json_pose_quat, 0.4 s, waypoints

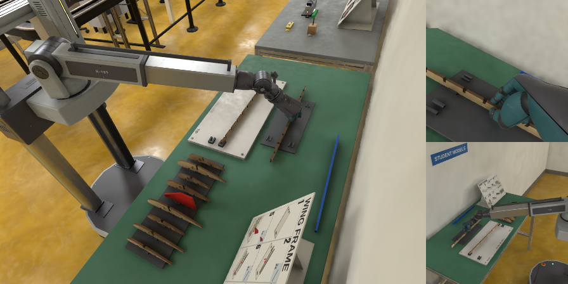R 895 319 13, 2 28 -96, 100 -7 0, 1, tips 15 40 121, 24 56 121, 6 56 122, -8 30 75, -17 31 67. Base. Camera 1014 -538 794, -36 57 -74, 90 41 -12
{"arm": {"position": [0.895, 0.319, 0.013], "rotation": [0.096, -0.723, -0.677, -0.101], "gripper": 0.001, "thumb": [0.015, 0.040, 0.121], "index": [0.024, 0.056, 0.121], "middle": [0.006, 0.056, 0.122], "ring": [-0.008, 0.030, 0.075], "little": [-0.017, 0.031, 0.067]}, "base": [0.000, 0.000, 0.000]}

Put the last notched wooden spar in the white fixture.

{"arm": {"position": [0.883, 0.319, 0.038], "rotation": [0.095, -0.716, -0.684, -0.103], "gripper": 0.000, "thumb": [0.016, 0.053, 0.116], "index": [0.022, 0.048, 0.119], "middle": [0.006, 0.049, 0.119], "ring": [-0.008, 0.029, 0.070], "little": [-0.016, 0.030, 0.061]}}
